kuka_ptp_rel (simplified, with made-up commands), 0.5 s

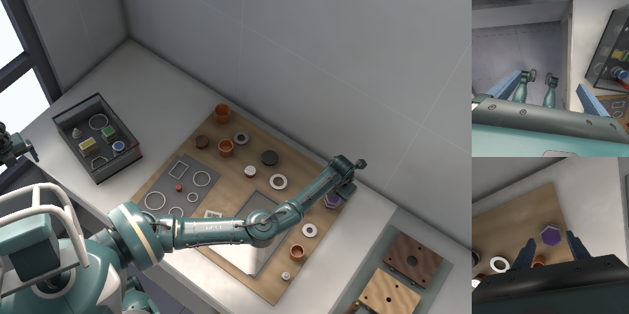R joints 95 126 -92 43 87 -81 -2, -91 -821 878, 2 -14 -99, -99 -17 0, 60. L joints 108 4 -91 74 -73 96 -109, 463 -42 1028, 0 0 -100, 0 -100 0, 110. Torso joints 330. Base. Camera -497 -93 2386, 40 -31 -86, -58 -81 3

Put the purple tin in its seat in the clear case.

R: PTP_REL {A1 3.02, A2 -0.10, A3 -3.23, A4 -0.65, A5 -0.57, A6 1.84, A7 -0.32}
